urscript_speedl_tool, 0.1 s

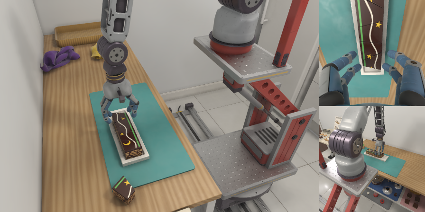R -141 576 681, 0 100 0, -93 0 -36, 72, tips 18 -44 147, 18 45 147, -18 34 147, -18 -35 147. Base. Camera 651, 0 62 78, 100 0 0

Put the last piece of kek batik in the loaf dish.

speedl(in_tool([0.084, 0.013, -0.022, 0.02, -0.08, -0.61]), a=5)
rq_move(113)
set_thumb([0.000, 0.000, 0.000])
set_index([0.000, 0.000, 0.000])
set_middle([0.000, 0.030, 0.000])
set_ring([0.000, -0.029, 0.000])
set_base([0.000, 0.000, 0.00])
